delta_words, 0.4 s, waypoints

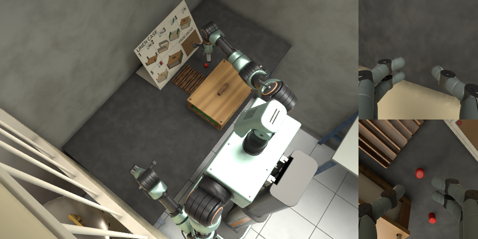R 121 1463 972, 0 100 -1, -13 1 99, 40, tips 0 -29 145, 12 28 146, -12 28 147. L -214 1411 292, -27 92 27, 75 38 -54, 40, tips 0 29 145, 12 -28 147, -12 -28 147. Base. Camera 2368, -2 93 38, 100 2 0

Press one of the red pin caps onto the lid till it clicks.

R down 45 tipaway 0 open 1t500499500i500500500m500500500 L right 0 open 1t500500500i500500500m500499500 B500500500
